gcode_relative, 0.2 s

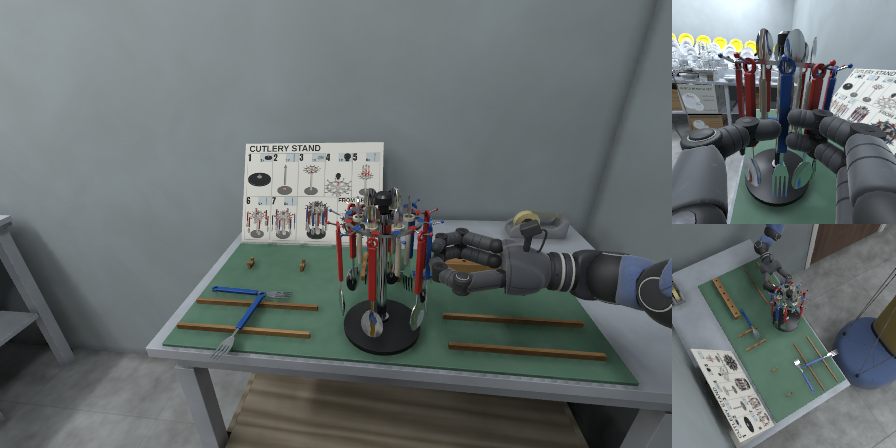R 597 -390 180, 15 99 -2, 99 -15 1, 6, tips 0 -15 159, 15 13 161, -15 13 161. Base. Camera 76 -320 504, 88 16 -44, 15 -99 -5

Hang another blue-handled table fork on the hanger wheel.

G91 G1 X9.0 Y-1.0 Z1.0 A0.0 B0.1 C6.7 S0.0
